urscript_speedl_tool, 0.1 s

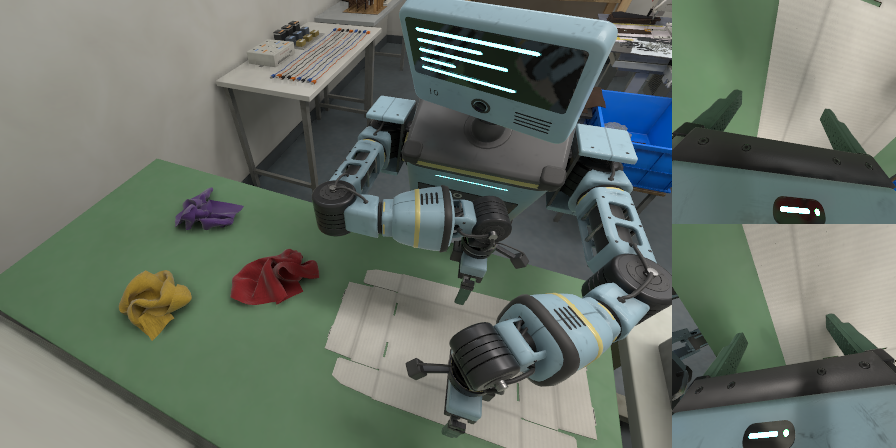R 272 668 422, -1 100 0, -33 0 -94, 110. L 186 672 167, 1 100 0, 32 -1 95, 110. Base. Camera 751, -4 73 68, 100 5 0

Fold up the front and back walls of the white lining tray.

speedl(in_tool([0.013, 0.020, 0.085, -0.10, 0.00, 0.00]), a=5) # right
rq_move(0) # right
speedl(in_tool([-0.011, -0.013, 0.079, -0.10, 0.00, 0.00]), a=5) # left
rq_move(0) # left
set_base([0.000, 0.000, 0.00])
